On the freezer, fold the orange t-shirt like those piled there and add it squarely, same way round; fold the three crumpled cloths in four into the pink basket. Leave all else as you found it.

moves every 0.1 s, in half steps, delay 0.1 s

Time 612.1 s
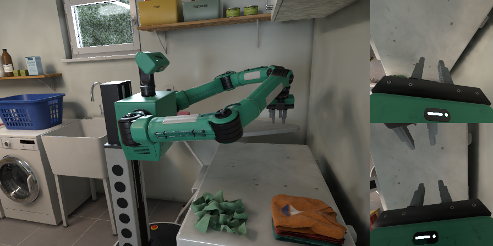C515 R600581527507596527597500476033e529559456 L605581549493596474597500476033e563543644

hold
R477498466500488494500 L494496511496500501500
R459498434500476492500 L492494525493500501500
R449498415501472490500 L490492533490500501500
R449498418501472490500 L489492531490500501500
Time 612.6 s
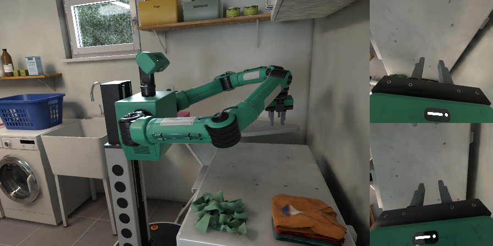C515 R595581518508596528599496487033e525561449 L604580553493595471597500476033e562544648

R451498419500472492500 L490494533490500501500
R452498421499470490500 L490494533490500504500
R451498419499470490500 L490494533490500504500
R451498419500472492500 L490494533492500503500
R451498419500472492500 L490494533490502501500e486510537
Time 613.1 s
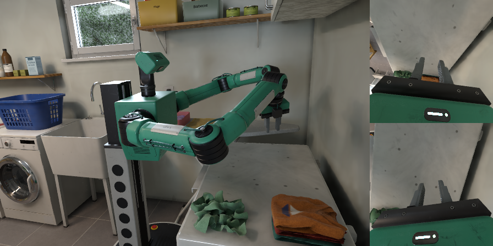C515 R582581497509595530598487513033e512566430 L602579561491592463597500476033e559548659

R451500419500472492500 L490494533490502501500
R451498419499472490500 L490494533490500501500
R451498419499470490500 L490494533492500503500
R451498419500470492500 L490492533490500504500
R452500421500472492500 L490492533489500503500
